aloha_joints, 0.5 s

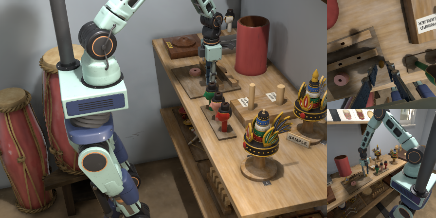R joints -12 43 7 107 -10 31 27, 482 146 56, 0 0 -100, -1 -100 0, 32. Torso joints 425. Base. Camera -64 -1462 1045, 17 82 -55, 97 -23 -4
[-0.209, 0.749, 0.129, 1.868, -0.174, 0.536, 0.465, 0.23, 0.425, 0.000, 0.000, 0.000]

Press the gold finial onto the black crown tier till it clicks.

[-0.219, 0.798, 0.117, 1.860, -0.181, 0.492, 0.472, 0.23, 0.425, 0.000, 0.000, 0.000]
